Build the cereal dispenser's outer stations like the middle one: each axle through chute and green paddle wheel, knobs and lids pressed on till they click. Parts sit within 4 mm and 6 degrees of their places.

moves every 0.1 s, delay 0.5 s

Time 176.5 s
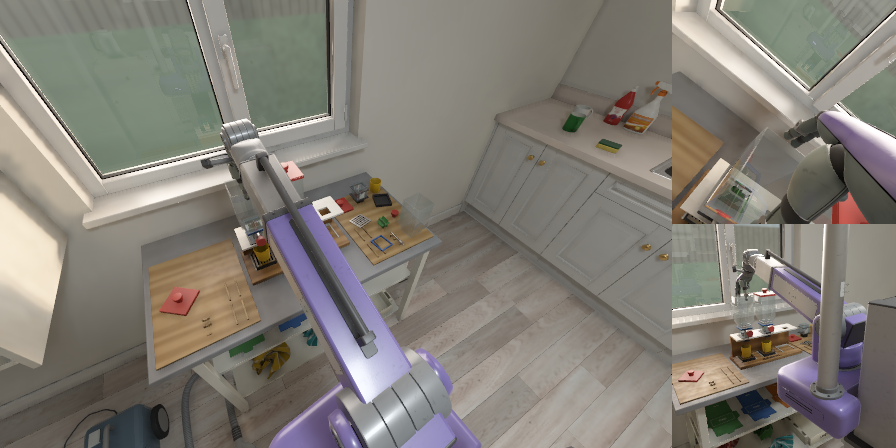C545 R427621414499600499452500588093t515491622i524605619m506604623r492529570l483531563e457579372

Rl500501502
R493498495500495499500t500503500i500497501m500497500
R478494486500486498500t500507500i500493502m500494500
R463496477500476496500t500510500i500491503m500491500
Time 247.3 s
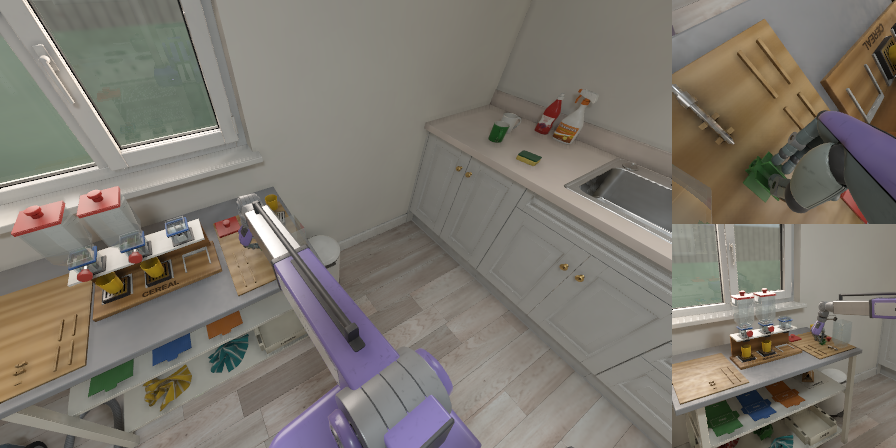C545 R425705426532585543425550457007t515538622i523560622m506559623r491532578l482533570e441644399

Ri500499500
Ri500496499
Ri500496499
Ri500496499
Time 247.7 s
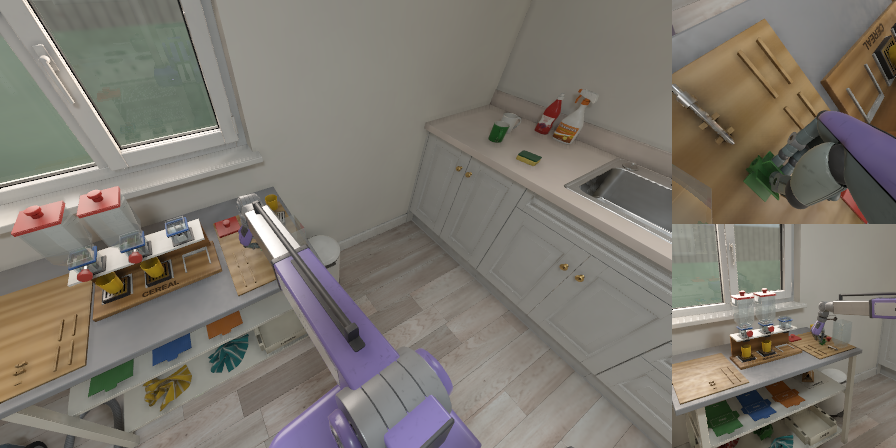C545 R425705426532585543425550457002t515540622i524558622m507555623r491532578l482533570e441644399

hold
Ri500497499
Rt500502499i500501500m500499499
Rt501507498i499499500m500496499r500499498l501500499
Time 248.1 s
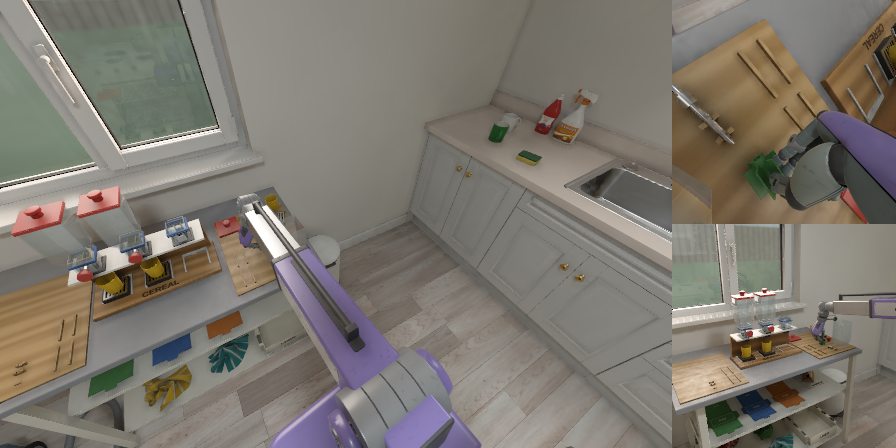C545 R425705426532585543425550457003t515539622i524558622m507556623r491532578l482533570e441644399

Rt501511496i499497499m499494498r500499496l501499496
R501493500t501511496i499494499m499494498l502499496
R501481500r500499496l502499496
R494468499499501503500m500495497r500499496l502500496
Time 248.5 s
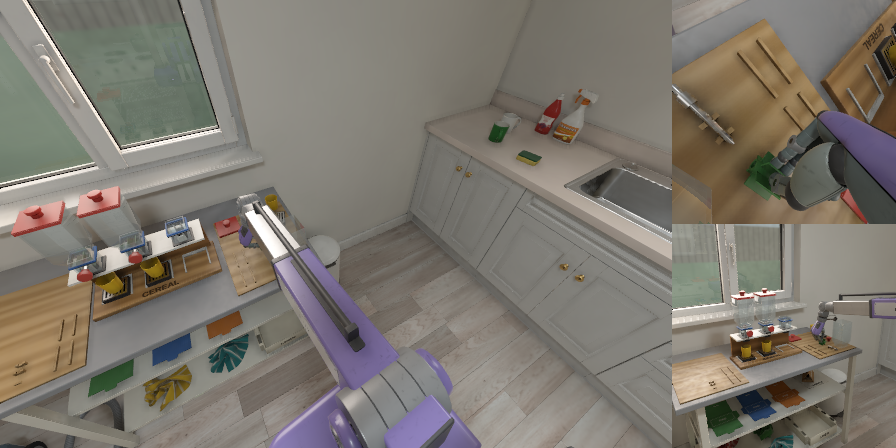C545 R425705426532585543425550457002t515539622i524554621m507556623r491532578l482533570e441644399

R481460498499502507500r500499496l501499496
R468457497499503510500r500499496l501499496
R462457496499503511500r500499496l500499496
R460457494498502511500
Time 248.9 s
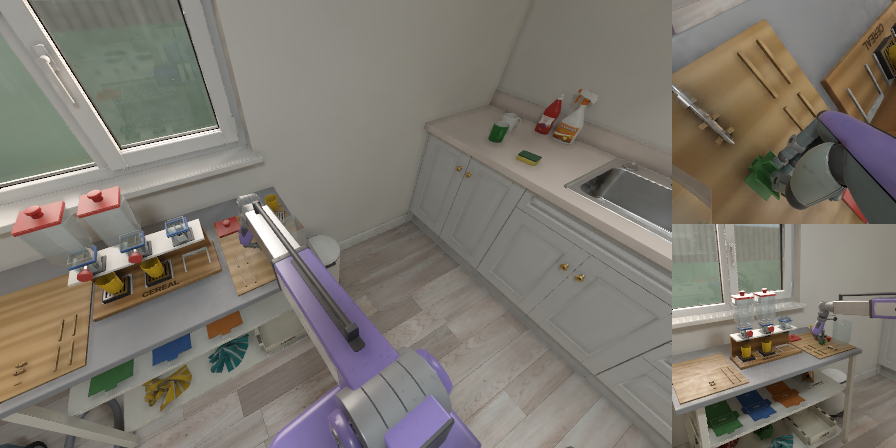C545 R425705426532585543425550457000t515541621i523555621m506554623r491531575l482532567e441644399

R460456492498501511500r500499496l500500498
R461455491499501511500r500499496l500501498
R461456490499501511500
R461456488499500511500m499495498r500500496
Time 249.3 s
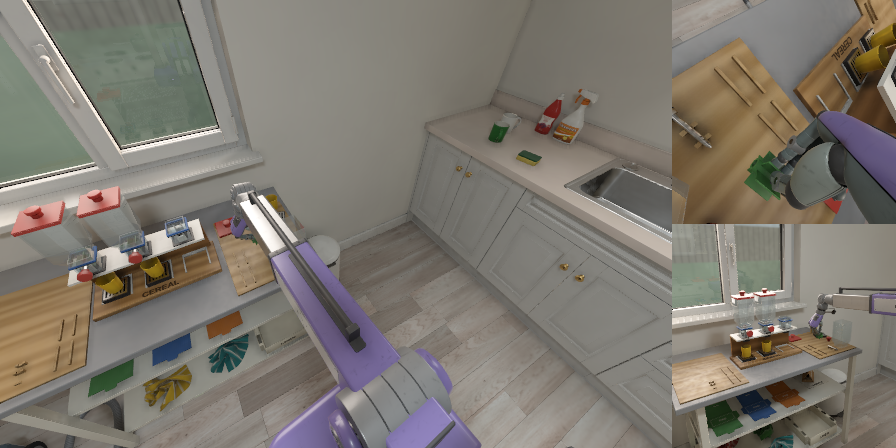C545 R418691426526587541420544458000t515541621i524554621m507554622r492530572l484531562e439632399

R462456487499499510500
R462456486499499510500
R462457486498499510500
R461458484497499511500
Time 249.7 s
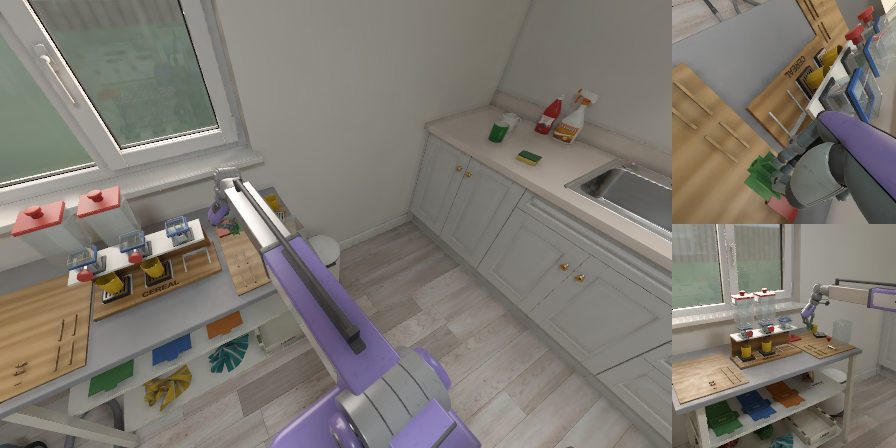C545 R400673422513591538414530459000t515541621i524554621m507554622r492528567l483531558e430616397

R461459483496500511500
R464469484494501511500
R469486486491502510500
R480504491492502508500
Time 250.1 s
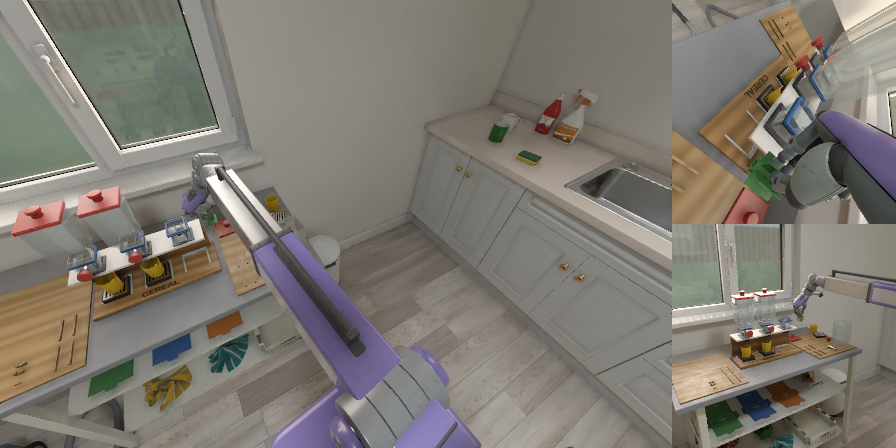C545 R384656418501593537411517459000t515541622i524554621m506554622r492528565l483531557e422604394

R491516495
R499517498
hold
hold
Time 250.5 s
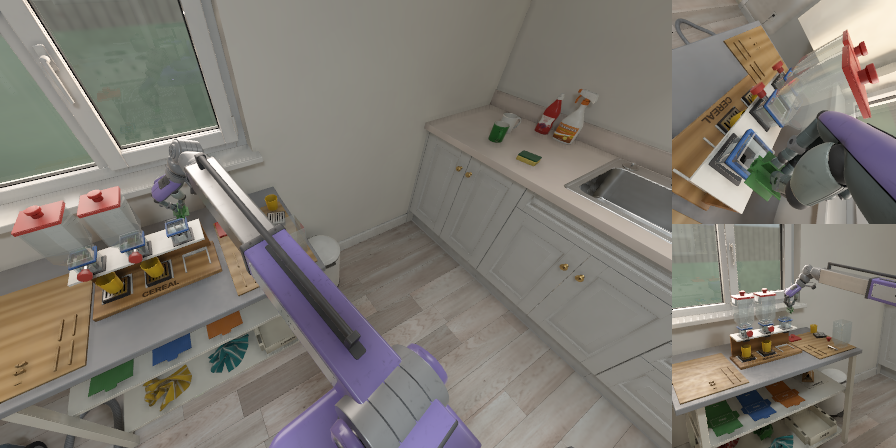C545 R369643411488594531409502458000t515541622i524554621m506554622r492528565l483531557e415597392

hold
R501499500
hold
R501501500499499500500
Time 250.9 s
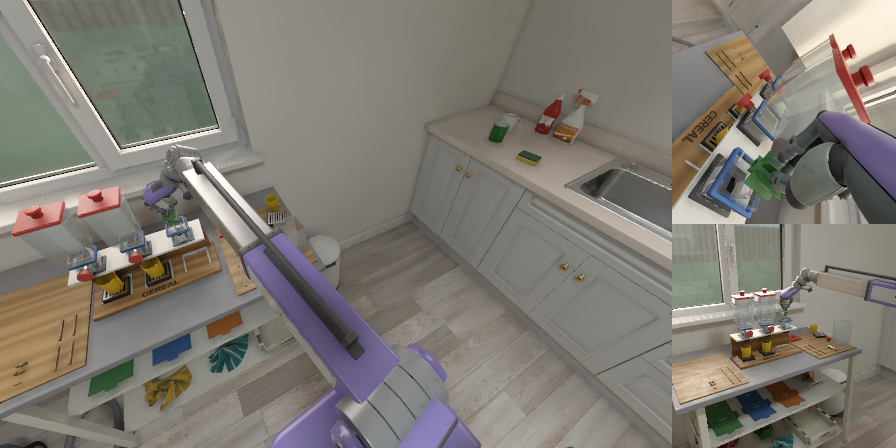C545 R364648409484595525409495460000t515541622i524554621m506554622r492528565l483531557e414602392

R502502500499497499500
R502503501500496499500
R502503501500496499500
R502504500500496499500
R501504500500496499500t500510496i499495498r500501498l501500500
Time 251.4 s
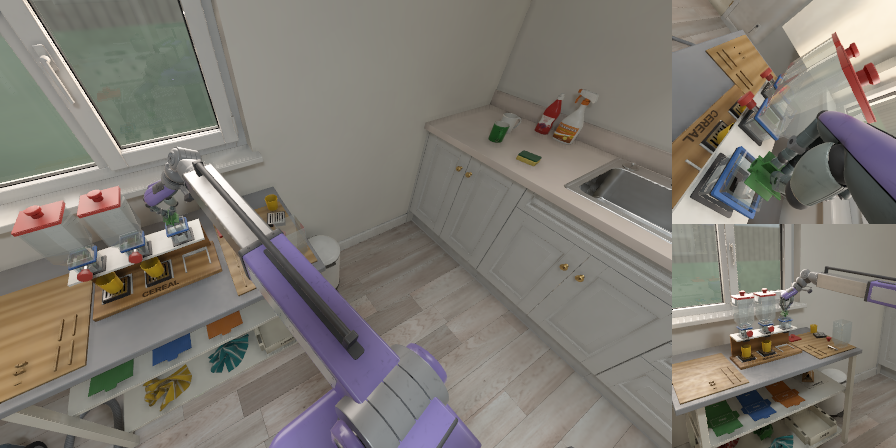C545 R364648409484595525409495460000t515541622i524554621m506554622r492528565l483531557e414603392

R501504500500497500500
R501505501
R502505500
R502503500
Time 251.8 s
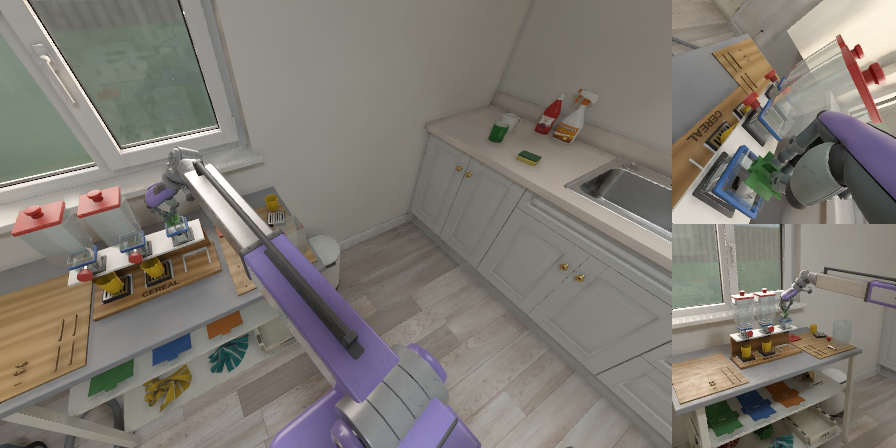C545 R364650409484596524410496456000t515541622i524554621m506554622r492528565l483531557e413604394

R502501499
R502499498
R503499497
R502499498499500499500
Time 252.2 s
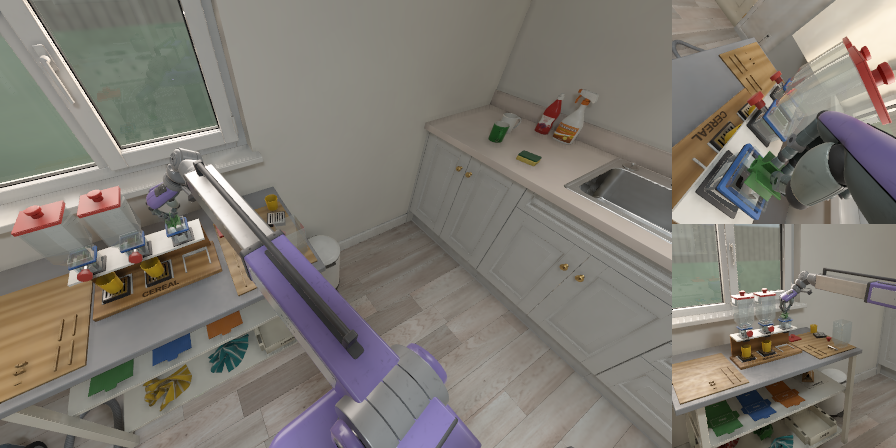C545 R364652410483596523412496452000t515541621i524554621m506554622r492529565l483531556e412606396

R501499500498500499500
R500500502496500498500
R501500502494500497500
R500502502494500497500
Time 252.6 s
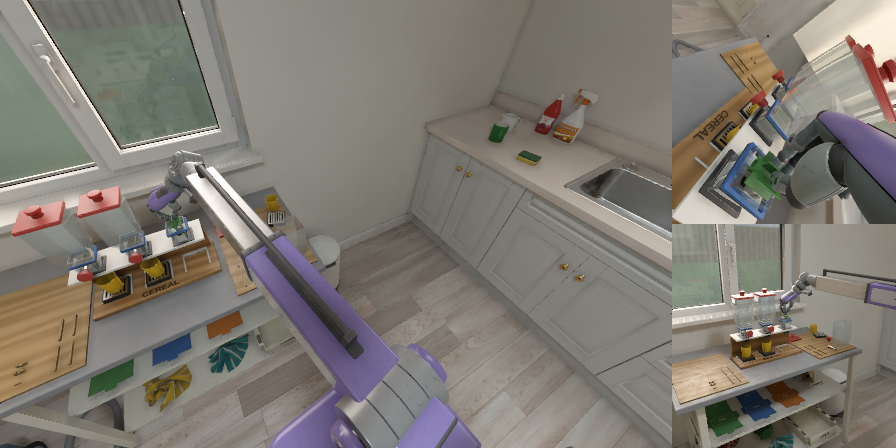C545 R364654409483596523412496452000t515541621i524554621m506554622r492529565l484531556e413607395

R500503502495500497500
R500504501
R501504501
R501505500
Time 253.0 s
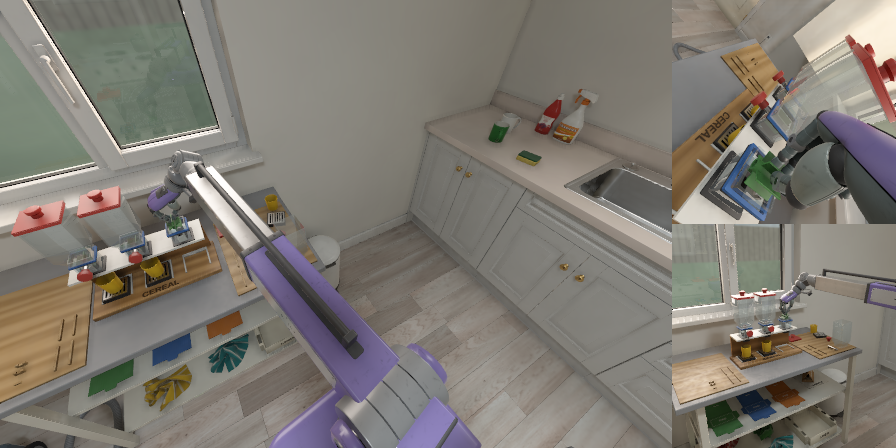C545 R364654409485597521412497452000t515541621i524554621m506554622r492529565l484531556e412607396

R502505500
R502505500
R502505500
R501505500
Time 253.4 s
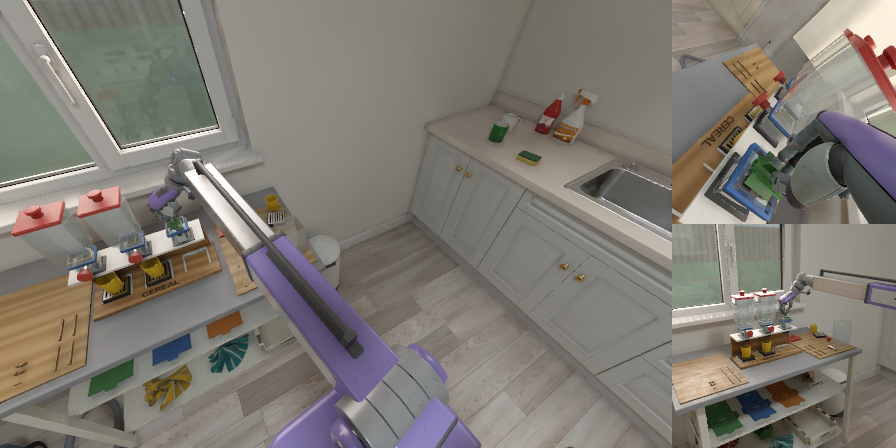C545 R364655410489598514412497452000t515541621i524554621m506554622r492529565l484531556e409608400

R501505500
R501505499
R501505499
R501505500
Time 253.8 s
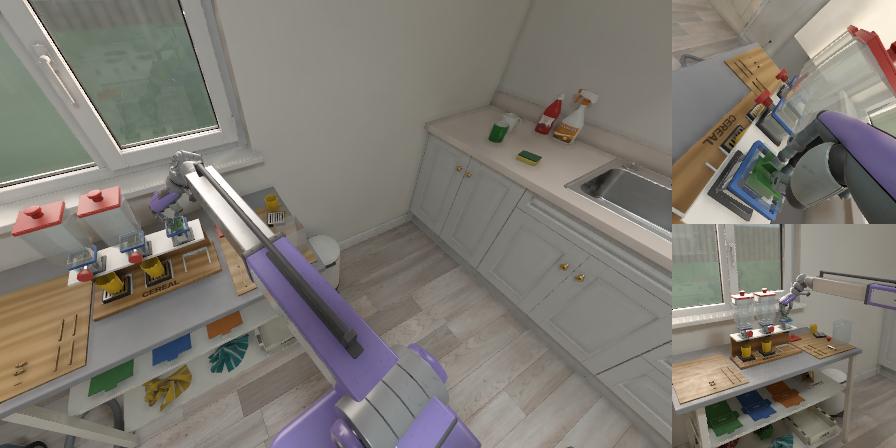C545 R364658410489598514412497452000t515541621i524554621m506554622r492529565l484531556e409610400

R502505500
R502505500
R502505499
R501503500
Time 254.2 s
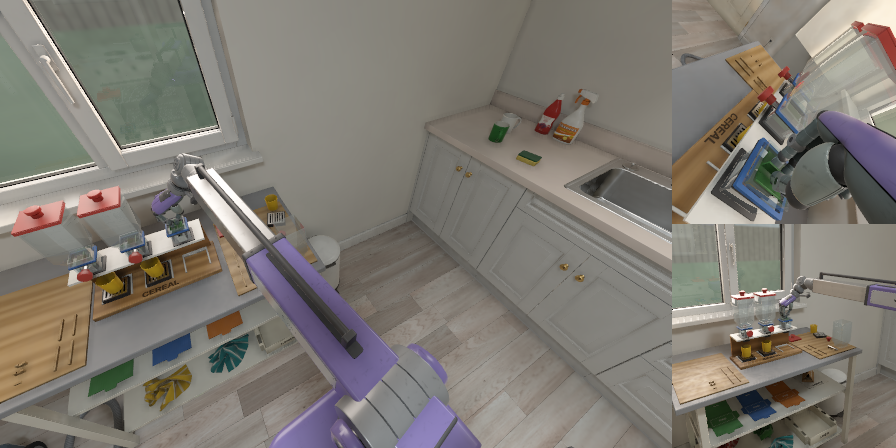C545 R364660410489598514412497452000t515541621i524554621m506554622r492529565l484531556e409612400

hold
hold
hold
Rt500506498i499496499m500496499
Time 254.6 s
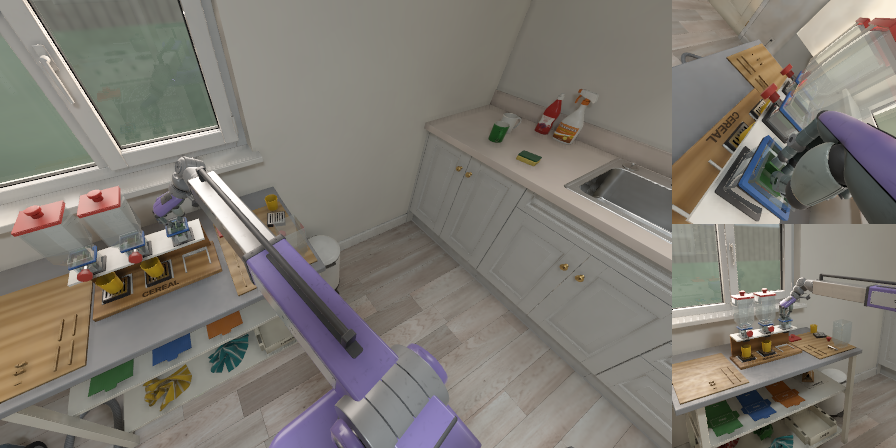C545 R364663410489598514412497453000t515541621i524554621m506554622r492529565l484531556e409614400

Rt500501500i500499500m500499500r500500499
Rt500499500i500501500m500501500r500500499
Rr499500500
Rt500499500i500501500m500502500r499500500
Rt500498500i500501500r500500499
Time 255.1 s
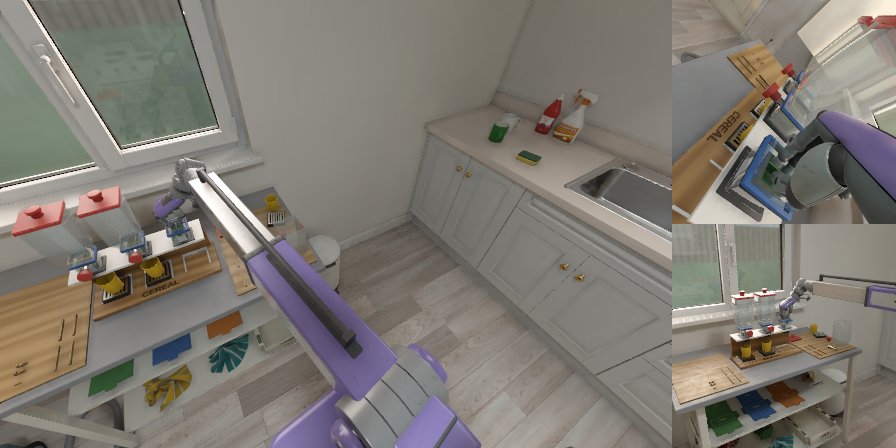C545 R364664410489598514412497452000t515541621i524554621m506554622r492529565l484531556e409615400

Rt500496500i500503500m500504500r500500499
R502499500i500502500m500505500
R502491500t500495500
R502482500t500494501i500499500m500506501
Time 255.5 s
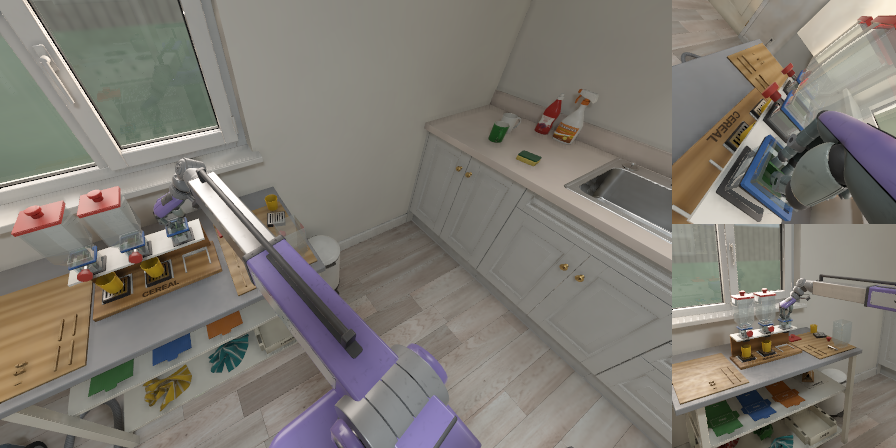C545 R364664410489598514412497452000t515540622i524555621m506554622r492529565l484531556e409615400

R501476499r500500501l500500502
R501476499t500497501i500502501r500500503
R501483499i500504501r499502509l499500506
Ri500504501l499500510
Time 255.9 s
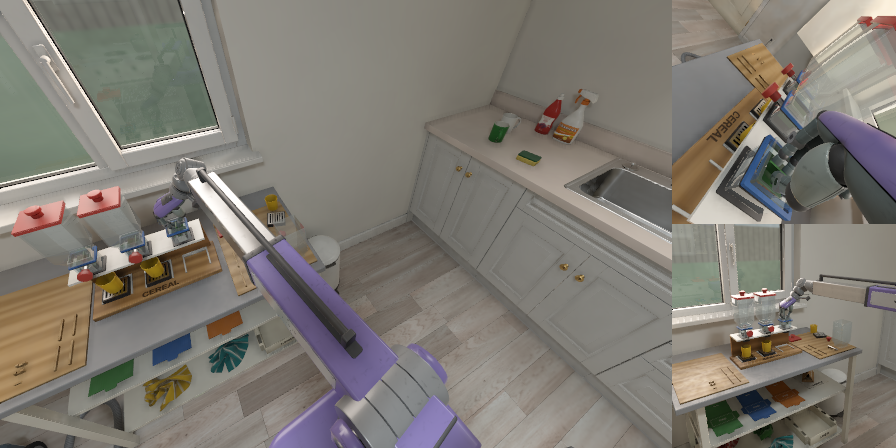C545 R364663410489598514412497453002t515540621i524558621m506556621r492529565l483531556e409615400

Rr499502508l499501507
Rr500501505l500501507
Rl500501502
Rt500499500i500502500
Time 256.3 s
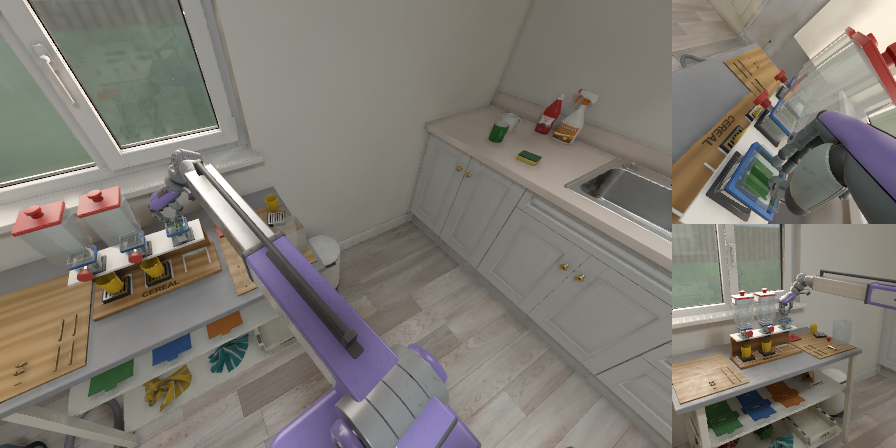C545 R364655410489598514412497452010t515535622i524558622m506561622r492529567l483531558e409608400

Rt500490502i499513501m500494497
Rt500474503i497528500m499484485l500500501
Rt500463501i494535497m500479473l500500502
Rt501466498i495530495m500483472l500500503
Ri494517496m501491481r500500501
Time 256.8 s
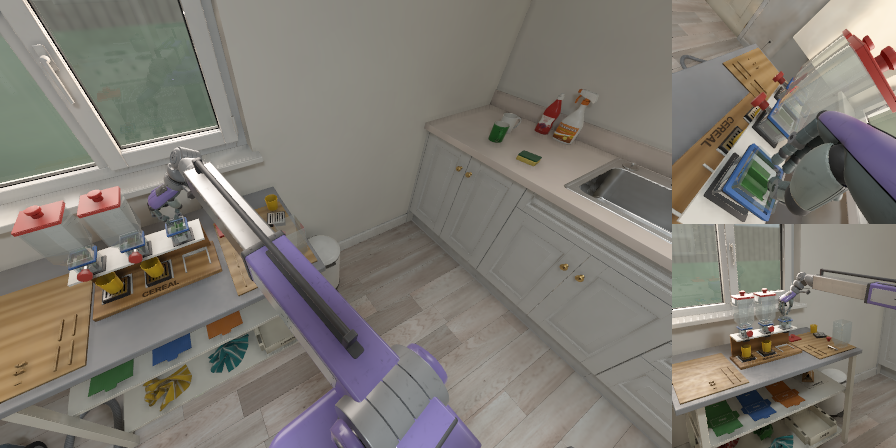C545 R364654410489598514412497452012t515534622i524561622m506561622r491531577l482532568e409607400

hold
Rm501498494
hold
R504498501499505499500t500503500i500497501
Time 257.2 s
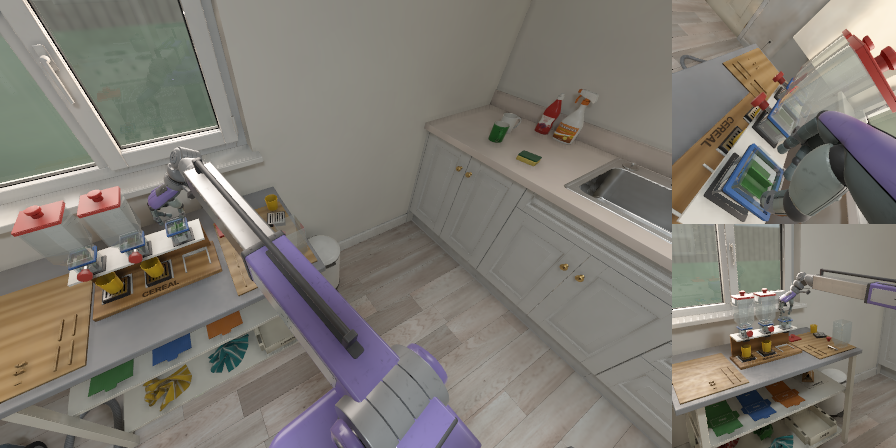C545 R364654410489598514412497452040t514512625i521586623m505546609r491531577l482532568e409607400

R510495502497515495500t500507500i500494502
R515493502495525492500t500510500i500491503
R518492501493532491500t500511500i500490503
R518494499493535492500t500511500i500490502
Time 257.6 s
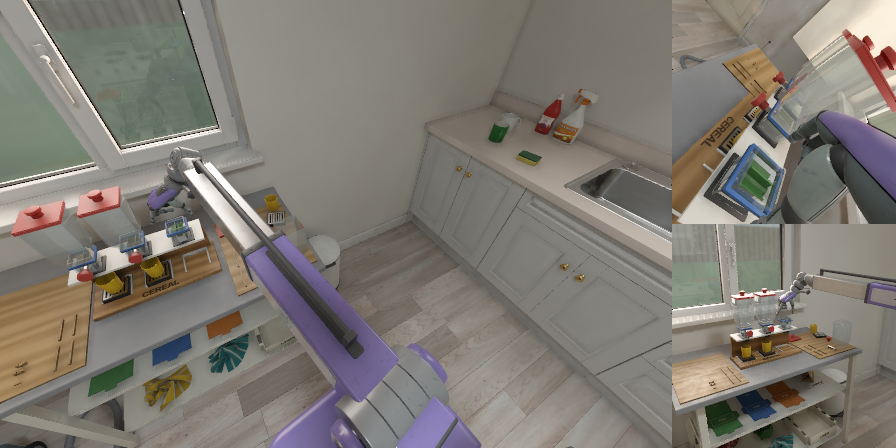C545 R364654410489598514412497452065t515491622i515603619m506537589r491531579l482532570e409607400

R518495498493536493500t499511500i499490502
R518496496494537494500t499510500i499489501
R518497495495538496500t500507500i500490501
R518499493496538498500t500506499i500490500
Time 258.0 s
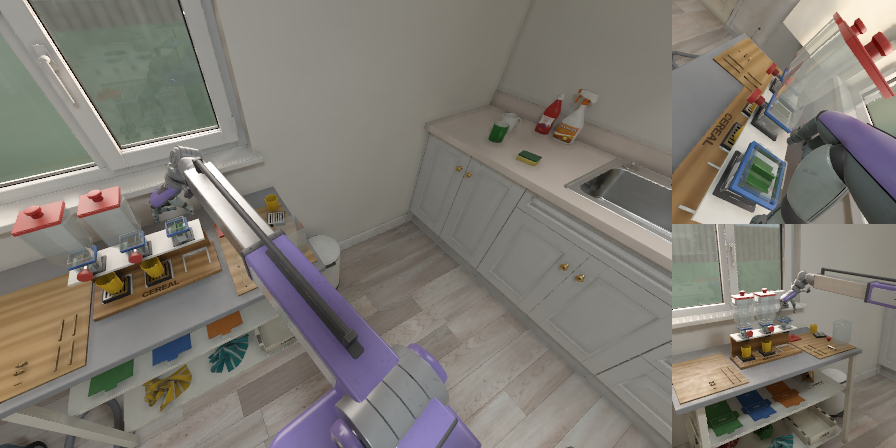C545 R367653410497599512405501469055t516497622i515598620m507536587r491531579l482532570e411605398

R519501493496538500500t500504500i500490500
R520503493497538501500t500505500i500492500
R520505493498538502500t500506500i500494500
R520508492499538504500t500508500i500496500
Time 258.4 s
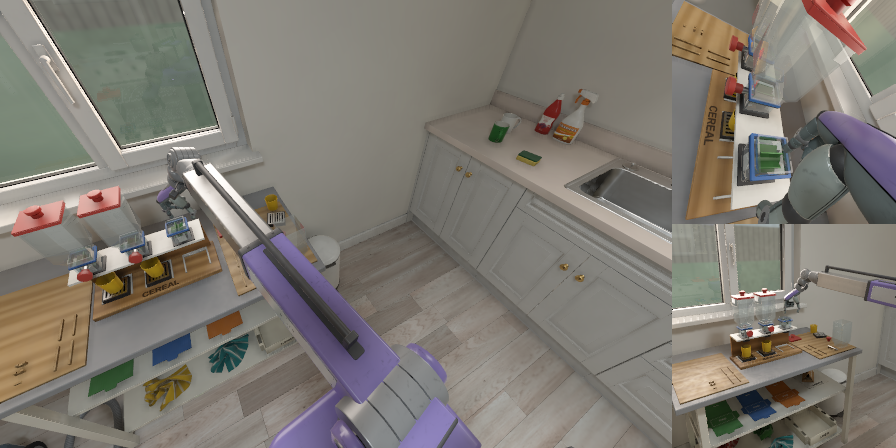C545 R375652409511599499403511522034t515511622i515583623m507536586r491531579l482532570e415601388

R521510492500538506500t500508500
R524512492501537507500t500504499i501492499r500500499
R526515493502537508500t502518494i504477494m500499497r500499497l501500498
R528517493503537509500t500501500i500501500m500501500r500500499l500500501
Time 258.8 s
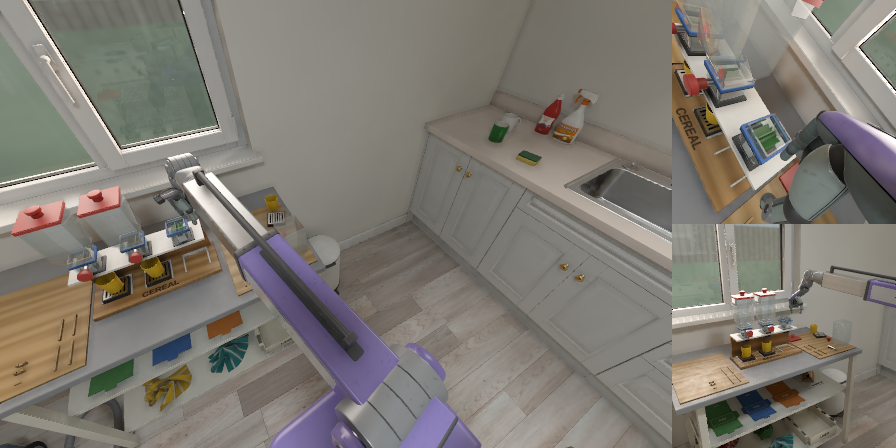C545 R381652407508599490422513561023t515516622i515573623m507536586r491531579l482532570e419602380

R530520493504537510500
R533522494506536512500
R536526494507536513500l500501501
R540529494508535513500t500499500
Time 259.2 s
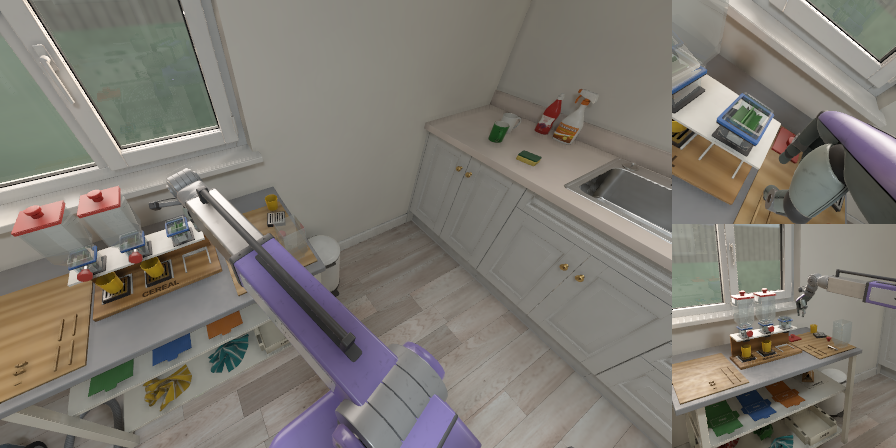C545 R389657404495599488461509592013t515525622i515568623m507536586r491531579l482532570e424607369

R544533493509535514500
R546537494510533514500
R549540494511531514500
R549541494511529513500
